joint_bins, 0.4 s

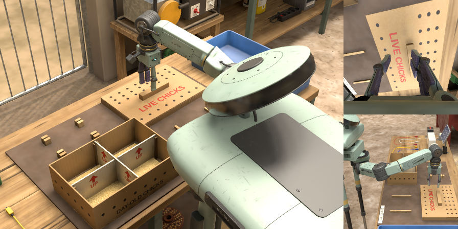R joints 53 108 -78 76 -74 106 -62, 781 -123 980, 0 1 -100, 100 -2 0, 50. Torso joints 583. Base. Camera -426 602 1963, 64 -44 -63, -56 -83 1

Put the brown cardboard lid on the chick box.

116 120 117 88 112 125 66 106 128 128 128 128
